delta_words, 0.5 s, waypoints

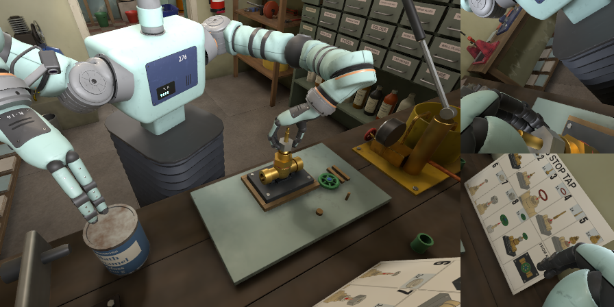R -200 238 207, 0 100 0, 77 0 -63, 81, tips 13 -10 103, 18 89 104, 3 90 105. L 126 369 457, -1 100 -1, 100 1 2, 25, tips 12 -20 104, 20 -58 105, 5 -58 105. Base. Camera 533, -1 66 75, 100 2 0

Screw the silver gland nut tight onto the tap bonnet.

R right 0 L left 1 up 1 away 1 tipaway 1 ccw 10 open 4t500503500i500498500m500498500 B500500500
